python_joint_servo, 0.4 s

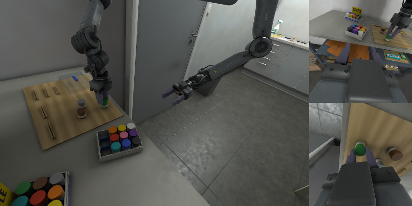R joints -10 54 -12 85 -63 -33 15, 299 -486 51, 0 0 -100, 88 -47 0, 32. L joints 29 10 -116 70 48 -6 46, 332 -160 103, 57 -79 -21, -81 -59 0, 60. Torso joints 654. Base. Camera 876 -345 527, -76 16 -63, 9 99 14
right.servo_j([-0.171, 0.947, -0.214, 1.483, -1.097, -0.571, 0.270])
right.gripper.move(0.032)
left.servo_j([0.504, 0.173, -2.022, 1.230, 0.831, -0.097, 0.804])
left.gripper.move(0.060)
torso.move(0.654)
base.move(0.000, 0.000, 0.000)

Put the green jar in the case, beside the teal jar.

right.servo_j([-0.177, 0.994, -0.172, 1.570, -1.190, -0.562, 0.373])
right.gripper.move(0.000)
